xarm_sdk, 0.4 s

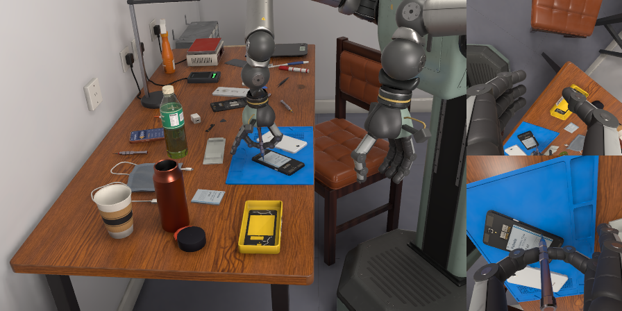R 496 -181 59, -5 -6 -100, 75 -66 0, 5, tips 0 -13 129, 23 81 144, 0 10 131, -23 81 144. L 472 292 216, 18 0 -98, 98 -1 18, 52, tips 0 36 145, 23 -34 146, 0 -34 146, -23 -34 146. Base. Camera 1056 971 770, -33 -80 -49, -90 42 -8
right.set_servo_cartesian([496.1, -180.7, 58.9, -180.0, 4.3, 49.0])
right.set_gripper_position(34)
right.move_thumb(0.0, -13.0, 128.9)
right.move_index(23.0, 80.6, 144.5)
right.move_middle(0.0, 9.7, 130.6)
right.move_ring(-23.0, 81.0, 144.3)
left.set_servo_cartesian([471.9, 292.0, 216.1, 169.5, -0.4, 89.2])
left.set_gripper_position(354)
left.move_thumb(0.0, 35.9, 145.2)
left.move_index(23.0, -34.2, 146.4)
left.move_middle(0.0, -34.3, 146.5)
left.move_ring(-23.0, -34.5, 146.2)
base.move(0.0, 0.0, 0.0)

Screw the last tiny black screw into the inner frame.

right.set_servo_cartesian([492.1, -182.9, 57.3, -180.0, 4.3, -5.7])
right.set_gripper_position(0)
right.move_thumb(0.0, 8.2, 112.3)
right.move_index(23.0, 81.5, 143.9)
right.move_middle(0.0, -23.1, 98.3)
right.move_ring(-23.0, 81.5, 143.9)
left.set_servo_cartesian([472.2, 291.6, 216.1, 169.5, -0.4, 89.2])
left.set_gripper_position(353)
left.move_thumb(0.0, 36.0, 145.1)
left.move_index(23.0, -34.3, 146.3)
left.move_middle(0.0, -34.0, 146.6)
left.move_ring(-23.0, -34.3, 146.7)
base.move(0.1, 0.0, 0.0)
